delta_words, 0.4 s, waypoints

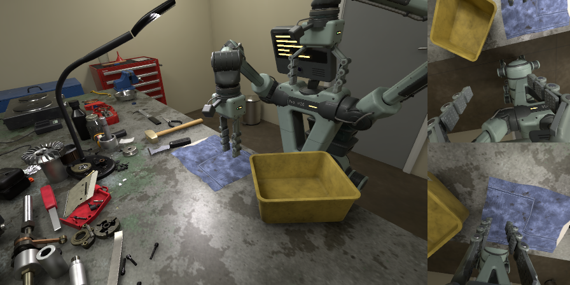R 25 333 552, 0 100 0, -59 0 81, 33. L 258 185 589, 0 100 0, -60 0 80, 116. Camera 1316, -4 49 87, 100 8 0

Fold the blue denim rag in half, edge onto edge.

R right 22 down 8 near 27 tipaway 0 close 10 L right 0 tipaway 0
